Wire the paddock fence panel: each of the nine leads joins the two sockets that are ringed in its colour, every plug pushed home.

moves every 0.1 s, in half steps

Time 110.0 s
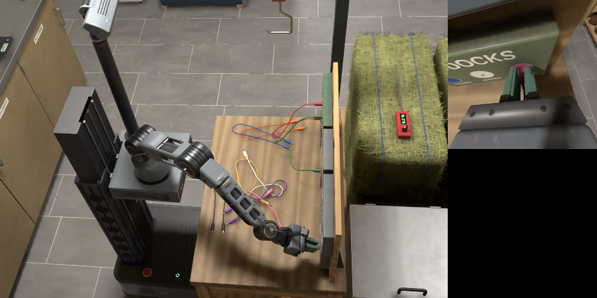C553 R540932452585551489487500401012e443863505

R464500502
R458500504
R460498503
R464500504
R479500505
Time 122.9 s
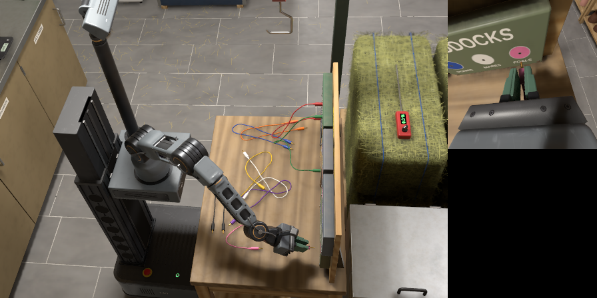C553 R532932453585551489487500401012e439857505

R520498499501502504500
R522498499
R516500500
R514500499
R518500498
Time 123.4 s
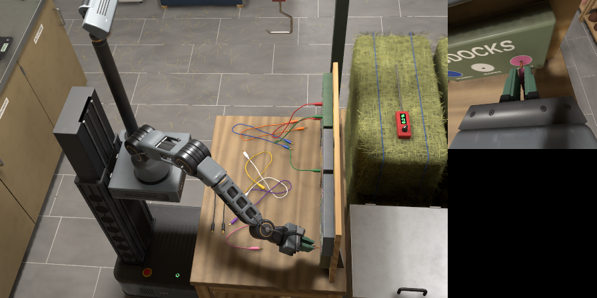C553 R537932453584553488486500401012e441860505

R524498497
R526498498
R528498498
R530498497499500496500
R524498498
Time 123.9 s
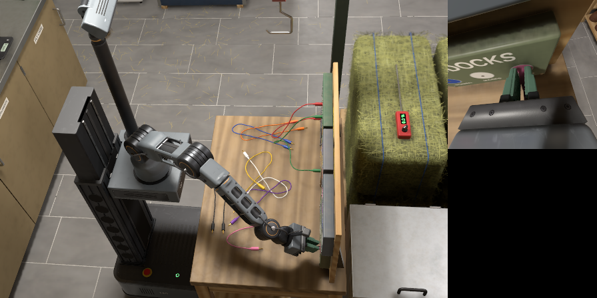C553 R540932452584553489486500401012e443864505

hold
R510498500498500499500
R500498500
R498498500500500498500
hold
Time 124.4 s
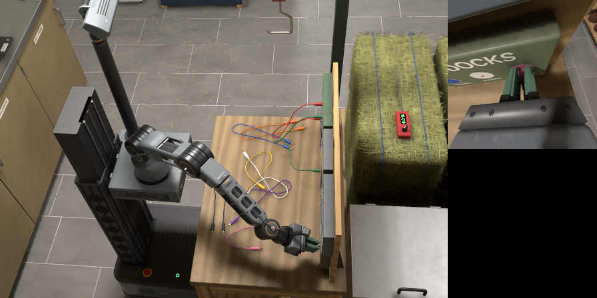C553 R540932452584553488486500401012e443863505

R499498502
R498498500
R498498500500500500520
hold
hold
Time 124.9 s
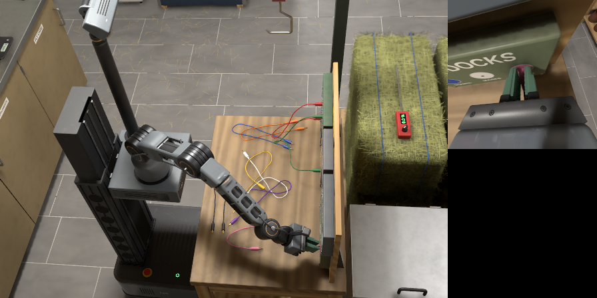C553 R540932452584553488486499401012e443863505

R498498500
hold
hold
hold
hold
R496498499
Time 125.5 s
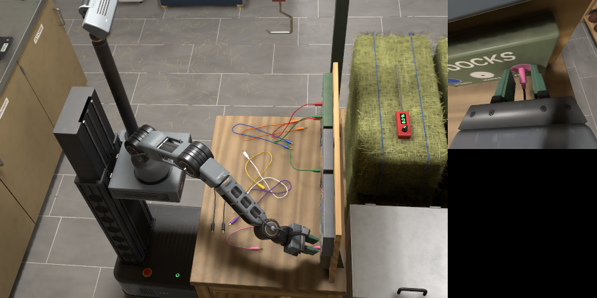C553 R540931452584553488486500401032e443862505

R476486502
R454476506500498500500
R428478510502496500500
R412488512
R405498514502498500500
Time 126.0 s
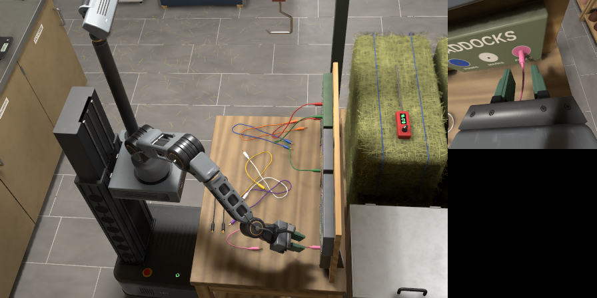C553 R526927454584553490488500401032e435851506

R401504515
R399510515500496502500
R399514517
R400516519500498500500
R402518521
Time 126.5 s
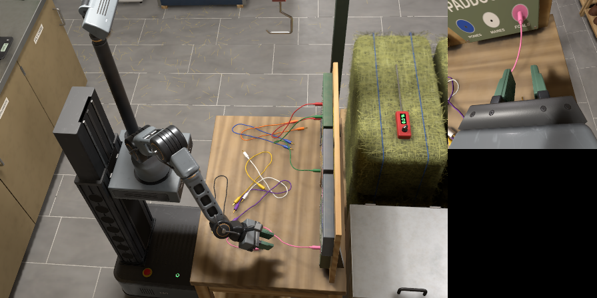C553 R499930459584553491490500401032e423840507

R402520521
R404522520500498498500
R408522519
R418522517
R447524512500500500500
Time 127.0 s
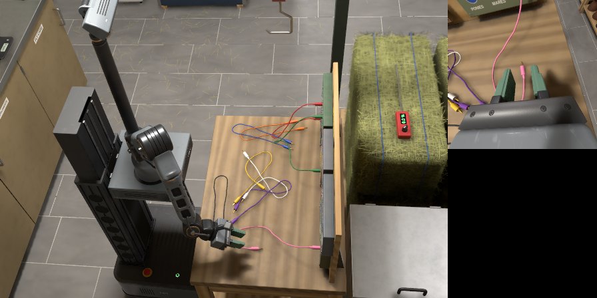C553 R474935464585552492490500400032e412836505

R479526509
R495524505500500500500
R499514502
hold
hold
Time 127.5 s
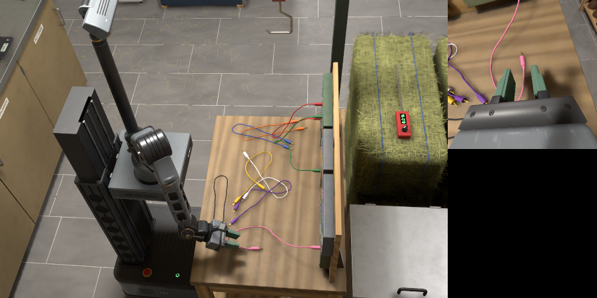C553 R471940466585552491490500400032e413838502

hold
R527514500500498500500
R555528498500496500500
R567540497500496500500
R559540497500496500500
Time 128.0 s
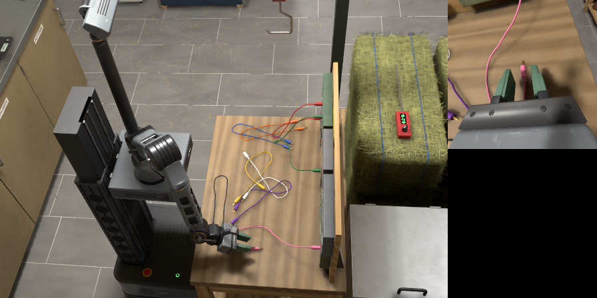C553 R482946465585552494493500400032e419844500

R535536500
R515530501500500500468
R502520500
R500512498
hold
